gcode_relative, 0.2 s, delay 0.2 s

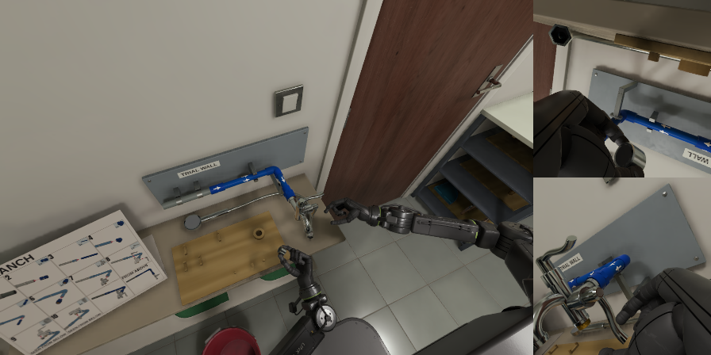R 479 -28 143, 1 97 -23, 98 4 19, 16, tips 12 20 104, 13 59 105, 5 37 62, -8 34 56, -18 33 50. L 445 148 101, 68 52 51, -69 69 23, 10, tips 13 -24 104, 13 -55 105, 6 -37 53, -9 -36 47, -18 -35 42. Base. Camera 229 274 826, 55 -21 -81, -38 -93 -2

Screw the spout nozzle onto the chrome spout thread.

T1 G91 G1 X0.0 Y0.0 Z0.0 A0.0 B0.0 C0.0 S15.3
T2 G91 G1 X2.6 Y-15.4 Z6.4 A9.0 B-7.0 C2.1 S0.0
T2 M100 (thumb) -0.1 2.5 1.0
T2 M100 (index) -0.1 -3.0 0.9
T2 M100 (middle) 0.0 0.0 1.0
T2 M100 (little) -0.3 0.0 1.1
